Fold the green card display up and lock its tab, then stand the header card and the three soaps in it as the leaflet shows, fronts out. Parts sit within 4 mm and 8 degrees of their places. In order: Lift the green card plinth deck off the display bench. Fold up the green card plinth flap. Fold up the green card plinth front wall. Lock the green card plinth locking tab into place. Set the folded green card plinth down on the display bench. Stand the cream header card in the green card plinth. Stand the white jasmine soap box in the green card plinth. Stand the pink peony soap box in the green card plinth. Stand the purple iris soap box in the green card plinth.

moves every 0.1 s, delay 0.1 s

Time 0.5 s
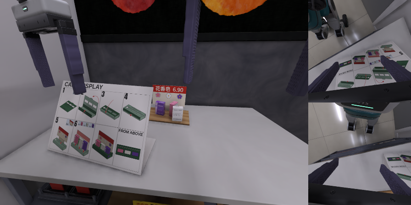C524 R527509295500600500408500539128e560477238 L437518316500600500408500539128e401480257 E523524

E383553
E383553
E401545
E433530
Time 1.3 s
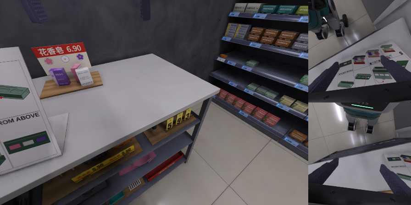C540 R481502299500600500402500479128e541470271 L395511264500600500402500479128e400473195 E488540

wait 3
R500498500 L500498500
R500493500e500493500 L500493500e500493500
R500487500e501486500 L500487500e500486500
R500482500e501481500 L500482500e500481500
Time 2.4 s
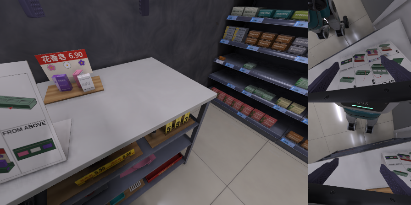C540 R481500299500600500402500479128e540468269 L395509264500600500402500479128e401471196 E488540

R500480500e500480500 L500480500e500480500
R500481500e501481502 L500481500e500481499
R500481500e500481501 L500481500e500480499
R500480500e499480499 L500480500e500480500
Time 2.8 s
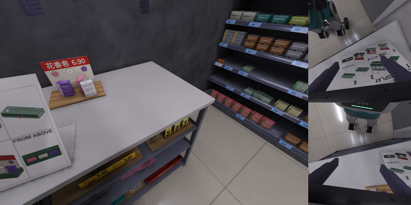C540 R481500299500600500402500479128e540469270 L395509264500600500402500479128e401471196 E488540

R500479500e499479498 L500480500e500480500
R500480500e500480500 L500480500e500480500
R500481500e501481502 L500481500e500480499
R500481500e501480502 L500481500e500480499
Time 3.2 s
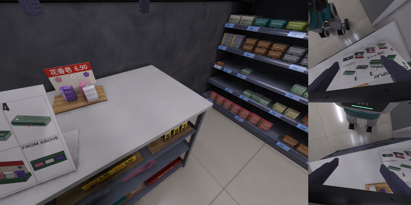C540 R481500299500600500402500479128e540469270 L395509264500600500402500479128e401471196 E488540

R500480500e500480501 L500480500e499480500
R500480500e500480501 L500480500e499480500
R500481500e502481504 L500481500e499480499
R500485500e506480505 L500485500e498481498
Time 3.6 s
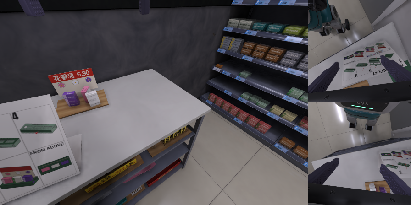C540 R481500299500600500402500479128e540469270 L395509264500600500402500479128e400471196 E488540

R500492500e505486502 L500491500e498487498
R500497500
hold
hold
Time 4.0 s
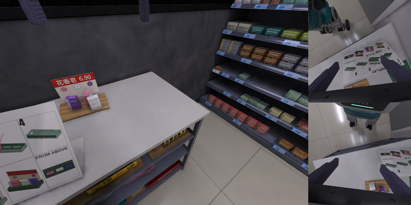C540 R481502299500600500402500479128e541470271 L395511264500600500402500479128e400473195 E488540

hold
hold
B500500498
B501500492
L500500500 B503500484
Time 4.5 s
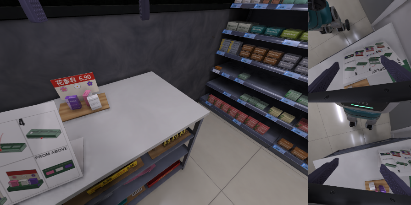C540 R481502299500600500402500479128e542470271 L395511264500600500402500479128e400473196 E488540

B504500476
B505500468
R501500501 B506500461
L501500501 B507500455
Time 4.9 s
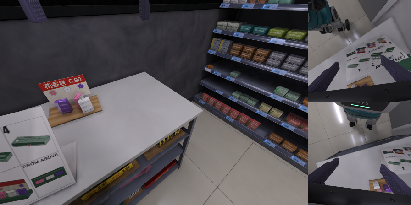C540 R481502299500600500402500479128e542470271 L395511264500600500402500479128e400473197 E488540

B507499449
B508499443
B510499438
B511500433
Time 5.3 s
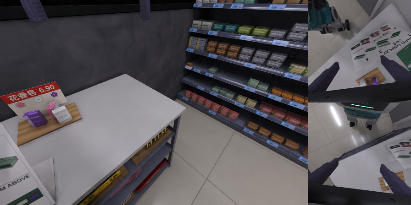C540 R481502299500600500402500479128e543470271 L395511264500600500402500479128e399473199 E488540

B511500429
B511499425
L501499500 B511499422
B512499420
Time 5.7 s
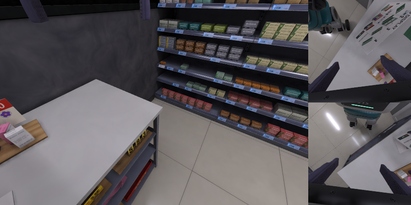C540 R481502299500600500402500479128e543470271 L395511264500600500402500479128e400473199 E488540

R501500500 B512499419
B513499418
B513499418
B512499419
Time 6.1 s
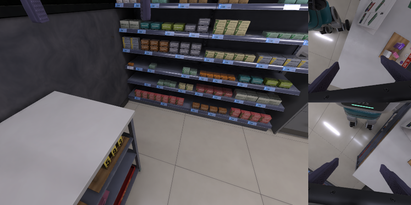C540 R482502299500600500402500479128e544470271 L395511264500600500402500479128e400472200 E488540

B512499420
B512499422
L500500500 B511499425
B510499429
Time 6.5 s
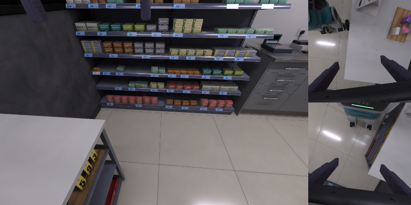C540 R482502299500600500402500479128e544470271 L395511264500600500402500479128e400472199 E488540

B510500433
B510500437
B509500442
B508499448
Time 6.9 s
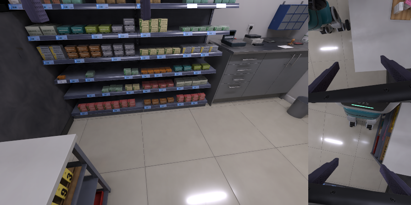C540 R482502299500600500402500479128e543470271 L395511264500600500402500479128e400472198 E488540

L500500499 B507499455
B506500462
R499500499 L499500499 B504500469
R498500499 B503500476
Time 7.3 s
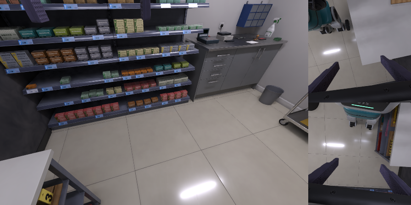C540 R482502299500600500402500479128e542470271 L395511264500600500402500479128e400473196 E488540

B503500483
L500499499 B502500490
R499500500
hold
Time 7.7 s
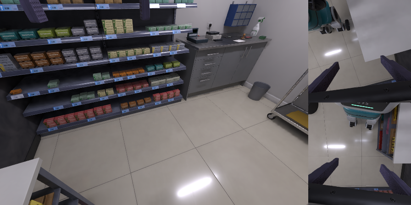C540 R481502299500600500402500479128e541470271 L395510264500600500402500479128e400473195 E488540

L500500499
hold
hold
hold
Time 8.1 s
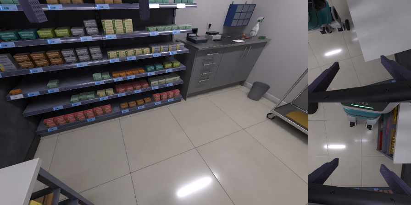C540 R481502299500600500402500479128e541470271 L395511264500600500402500479128e400473195 E488540

hold
E506500
E524499
E552498
E583498
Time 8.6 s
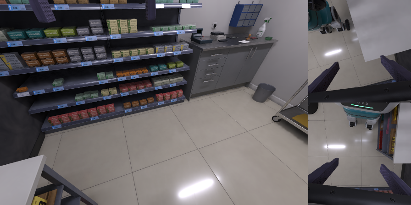C540 R488502300500600500401500488128e545470267 L399511273500600500401500487128e397473204 E493540

E612497
E635497
E649496
E653496
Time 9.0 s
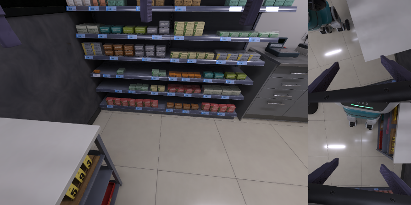C539 R528502297500600500409500541128e560470239 L438511320500600500409500540128e401473261 E524539

E646496
E629497
E604497
E573498
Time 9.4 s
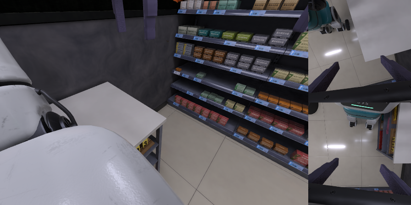C538 R563503270500600500447500585128e558471204 L501511339500600500446500584128e438473311 E558538

hold
hold
hold
hold
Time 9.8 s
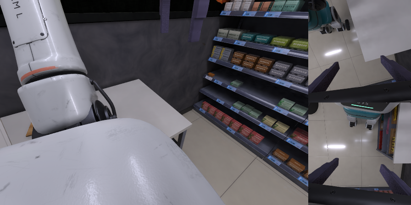C538 R569503261500600500459500591128e554471197 L517511338500600500459500591128e451474319 E566538

hold
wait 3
L501501502
L502502505502499499500
L503504509503498498500
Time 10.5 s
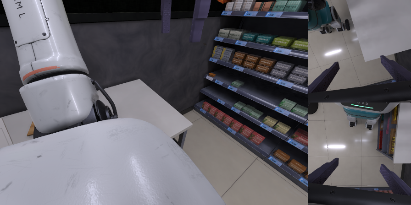C538 R569503261500600500459500591128e554471197 L518512339501600501458499591128e451474319 E566538

L504506513505497497500e496500497
L505507517506496497500e495499495
L505508521508496496500e494499496
L506509526509495495500e493500497
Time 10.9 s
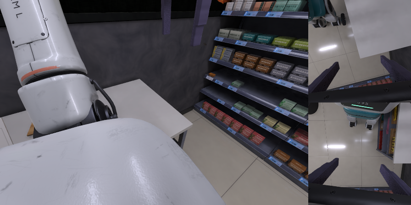C538 R569503261500600500459500591128e554471197 L520515347505599510453493588128e449474318 E566538

L506510530511495494500e492501496
L505509533512496494500e491501495
L505509536513496493500e490501495
L504508539514496493500e489501494
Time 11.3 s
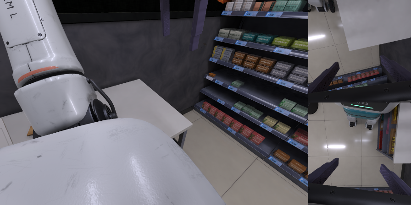C538 R569503261500600500459500591128e554471197 L522519361513595528446483583128e445474317 E566538

L503507541516497493500e488502494
L502506542517499492500e487503493
L501506541517501492500e486503493
L500505538517502492500e485503492
